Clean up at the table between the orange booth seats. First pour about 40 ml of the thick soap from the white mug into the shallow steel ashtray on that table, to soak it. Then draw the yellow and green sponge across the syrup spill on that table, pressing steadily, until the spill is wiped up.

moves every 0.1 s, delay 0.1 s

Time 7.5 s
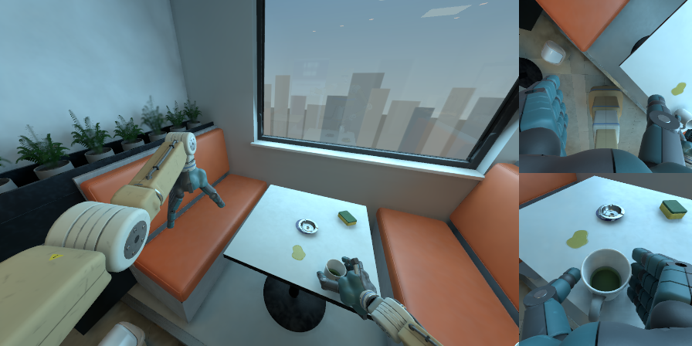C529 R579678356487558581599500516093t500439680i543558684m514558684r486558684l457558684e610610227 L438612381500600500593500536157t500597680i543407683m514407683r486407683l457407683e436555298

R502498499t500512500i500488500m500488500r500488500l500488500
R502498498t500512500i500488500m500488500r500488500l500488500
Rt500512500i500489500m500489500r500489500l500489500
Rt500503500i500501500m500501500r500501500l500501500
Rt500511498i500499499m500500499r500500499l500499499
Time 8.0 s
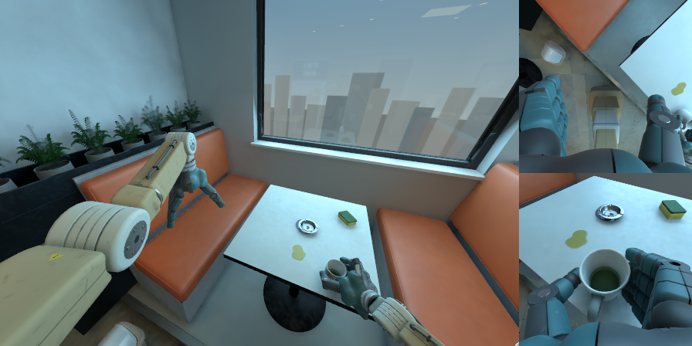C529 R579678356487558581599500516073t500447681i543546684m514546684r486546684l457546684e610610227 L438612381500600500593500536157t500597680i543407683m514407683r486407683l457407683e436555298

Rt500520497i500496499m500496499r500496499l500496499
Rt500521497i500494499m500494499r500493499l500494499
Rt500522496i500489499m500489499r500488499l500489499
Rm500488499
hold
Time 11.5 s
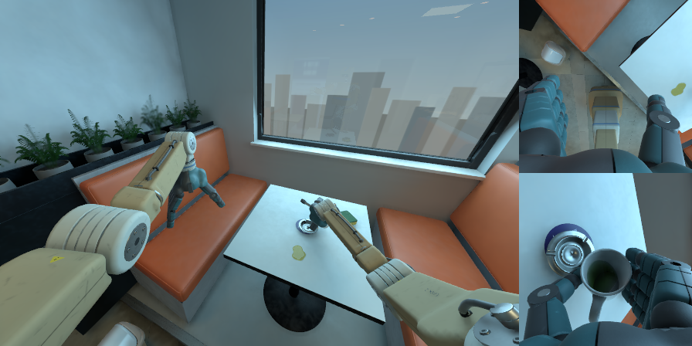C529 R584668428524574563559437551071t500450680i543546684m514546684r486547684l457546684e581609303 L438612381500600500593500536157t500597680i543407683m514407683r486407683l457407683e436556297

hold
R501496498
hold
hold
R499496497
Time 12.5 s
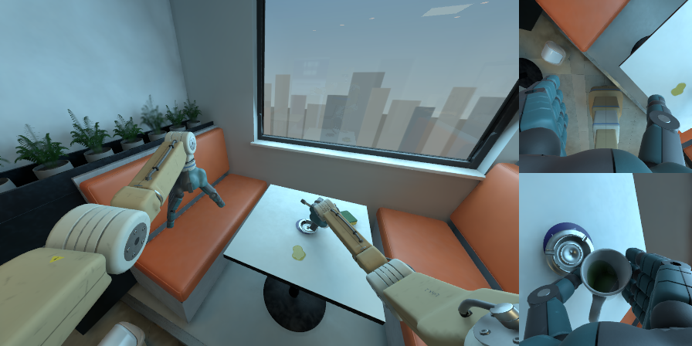C529 R585668428525573563558436550071t500450680i543546684m514546684r486547684l457546684e581609303 L438612381500600500593500536157t500597680i543407683m514407683r486407683l457407683e436556297

R497501499499500491500
R496502498499500489500
R497503498499500489500
R497501498499500490500 L500498492
R498500498499500491500
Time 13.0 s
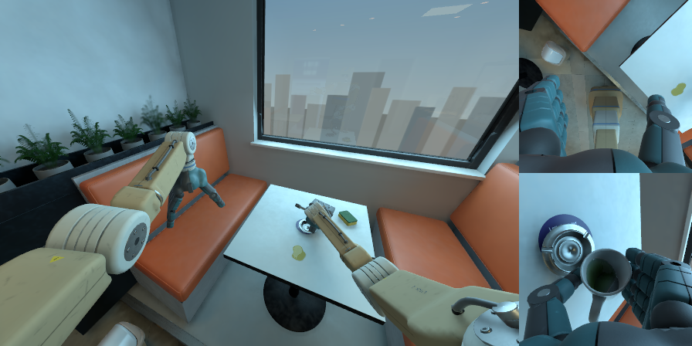C529 R584671429537569562546428552071t500450680i543546684m514546684r486546684l457546684e574610305 L438612381500600500593500536157t500597680i543407683m514407683r486407683l457407683e436556297

R497498498499500493500
R498496498499500494500
R498496497499500495500
R498496497499500495500
R498495498500500495500
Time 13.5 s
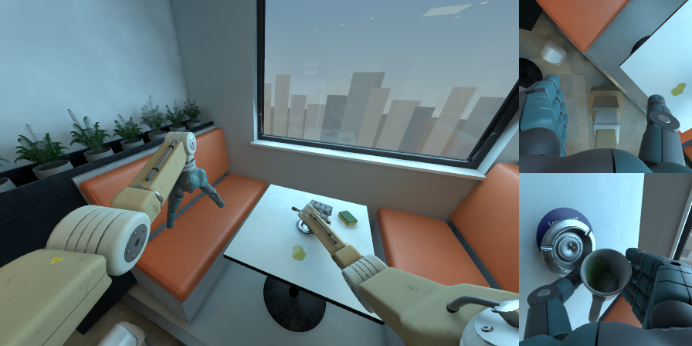C529 R583672429545566560538425554071t500450680i543546684m514546684r486546684l457546684e568610307 L438612381500600500593500536157t500597680i543407683m514407683r486407683l457407683e436557297

R498495498500500496500
R499496497499500496500
R499496498499500495500
R498496498500500495500
R498496497500500495500
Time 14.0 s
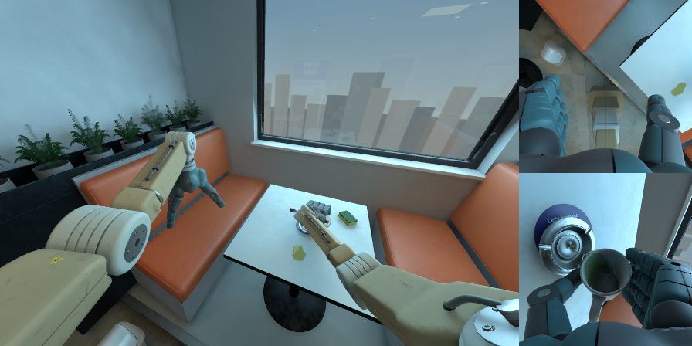C529 R583671429551562559531423555071t500450680i543546684m514546684r486546684l457546684e564609309 L438612381500600500593500536157t500597680i543407683m514407683r486407683l457407683e436557297

R498495497500500496500
R498495497499500496500 L500498492
R499496497499500496500
R499496497500500496500
R499496497500500497500
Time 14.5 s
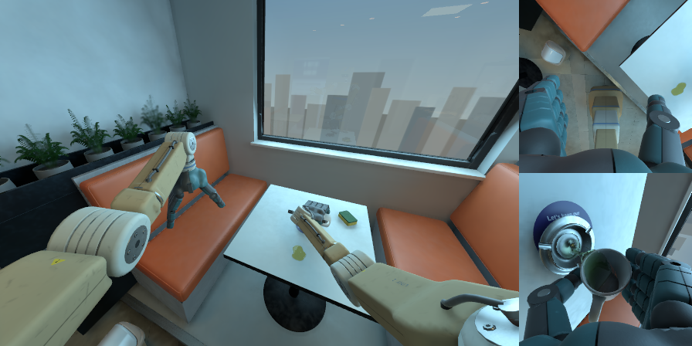C529 R583671429555559559525421556071t500450680i543546684m514546684r486546684l457546684e561609310 L438612380500600500593500536157t500597680i543407683m514407683r486407683l457407683e436558297

hold
hold
hold
hold
hold
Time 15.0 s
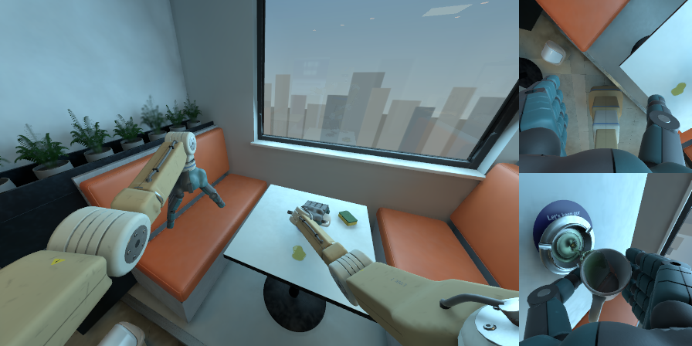C529 R582671429556558559524421556071t500450680i543546684m514546684r486546684l457546684e560609310 L438612380500600500593500536157t500597680i543407683m514407683r486407683l457407683e436557297

hold
hold
hold
hold
R500495497500500502500
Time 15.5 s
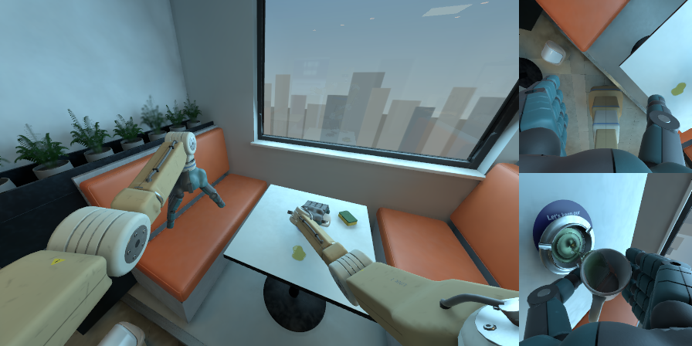C529 R582671429556558559524421556071t500450680i543546684m514546684r486546684l457546684e560609310 L438612380500600500593500536157t500597680i543407683m514407683r486407683l457407683e436557297

R501495497501500504500
R502496497501500506500
R502497497501500508500
R502496497502500510500
R502495497502500510500
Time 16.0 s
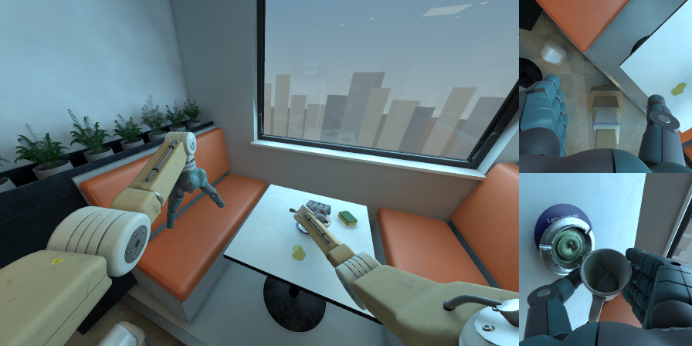C529 R583671429550563559533423555071t500450680i543546684m514546684r486546684l457546684e564609309 L438612380500600500593500536157t500597680i543407683m514407683r486407683l457407683e436557297

R502495497502500510500
R502495497501500510500
R502495498501500509500
R501494498501500508500
R501493497501500507500
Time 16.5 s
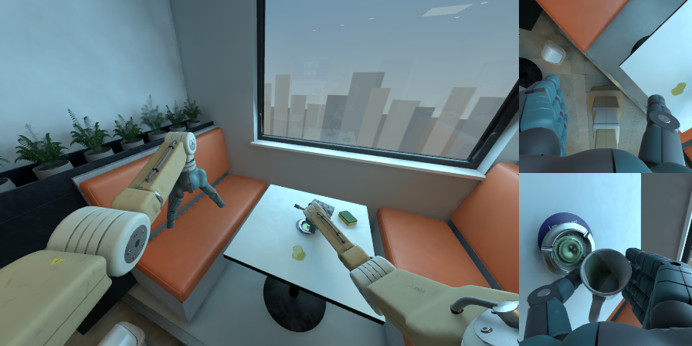C529 R584671429537570561547429552071t500450680i543546684m514546684r486546684l457546684e572610306 L438612380500600500593500536157t500597680i543407683m514407683r486407683l457407683e436557297

R501492497502500506500
R501493497501500506500
R500493497501500506500
R500492495502501507500
R501492487502502508500
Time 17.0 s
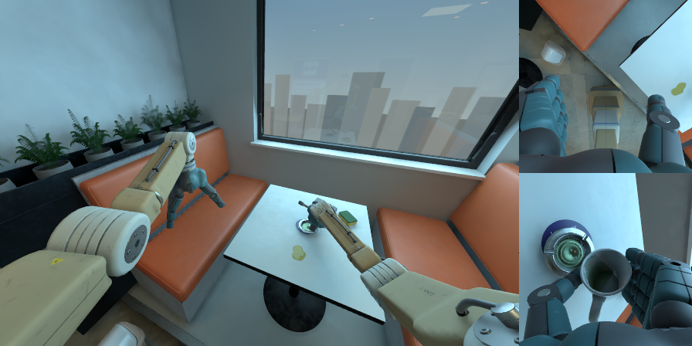C529 R584669428528572563556434551071t500450680i543546684m514546684r486546684l457546684e578609304 L438612380500600500593500536157t500597680i543407683m514407683r486407683l457407683e436557297

R500492479502502510500
R500492470503503512500
R500492461504504513500
R499493454505505515500
R498494450505506516500
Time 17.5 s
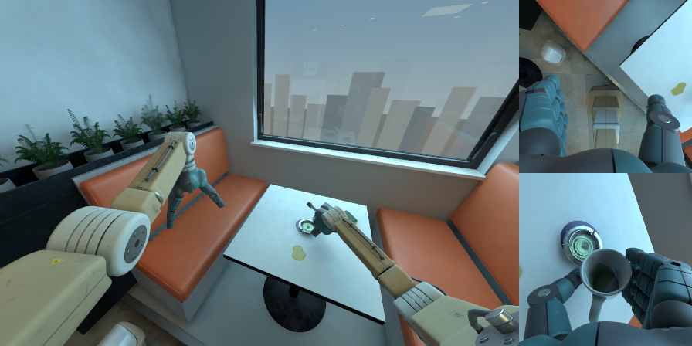C529 R584666414516573566572445543071t500450680i543546684m514546684r486546684l457546684e592612290 L438612380500600500593500536157t500597680i543407683m514407683r486407683l457407683e435557297

R498496449505506516500
R498497448505505517500
R498499448505505517500
R498501448504506517500
R498503449504506516500
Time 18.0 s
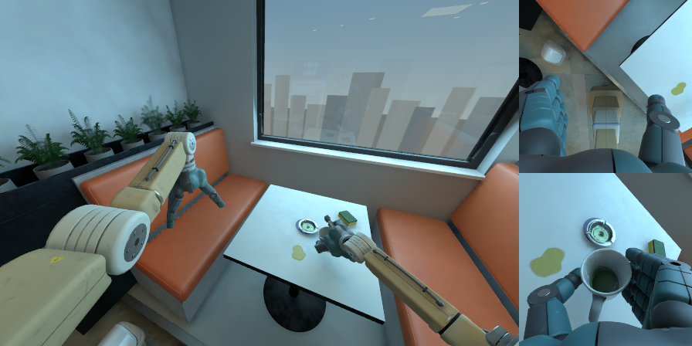C529 R581665387501569573590467530071t500450680i543546684m514546684r486546684l457546684e610611263 L438612381500600500593500536157t500597680i543407683m514407683r486407683l457407683e435557297

R498504449505506516500
R498507451505505516500
R498508455504505514500
R498510463503504512500
R498512471503503509500
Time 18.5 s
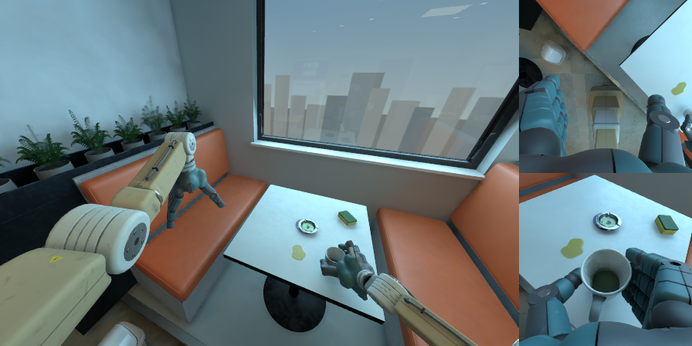C529 R580670362490561579598492518071t500450680i543546684m514546684r486546684l457546684e616607237 L438612381500600500593500536157t500597680i543407683m514407683r486407683l457407683e435556298

R499513481502502505500
R499512489500501503500
R499509495
R499506498
R500502498500500500500
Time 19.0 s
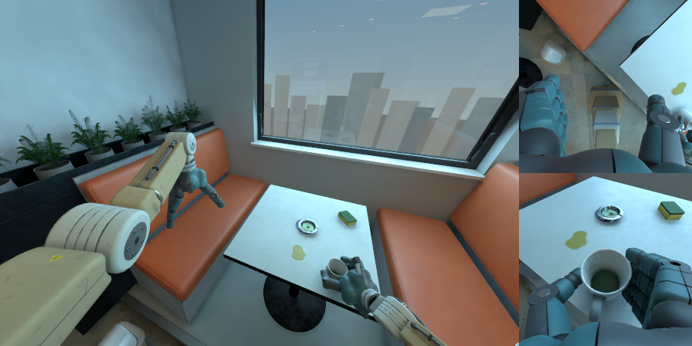C529 R579677356487558581599500516071t500450680i543546684m514546684r486546684l457546684e611609227 L438612381500600500593500536157t500597680i543407683m514407683r486407683l457407683e435556298

R500500498
hold
hold
hold
hold
